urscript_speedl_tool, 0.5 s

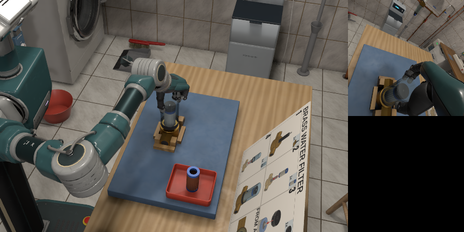R 1 890 952, 0 100 1, 63 -1 77, 51, tips 15 14 125, 24 79 125, 6 79 125, -10 40 59, -21 40 53. Camera 1061, 1 70 71, 100 -1 0

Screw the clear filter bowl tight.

speedl(in_tool([0.002, 0.001, 0.003, 0.01, -0.01, 1.53]), a=5)
rq_move(161)
set_thumb([0.002, 0.025, -0.006])
set_index([-0.001, -0.011, -0.001])
set_middle([0.000, -0.012, -0.003])
set_ring([0.000, 0.003, -0.001])
set_little([0.000, 0.000, 0.000])
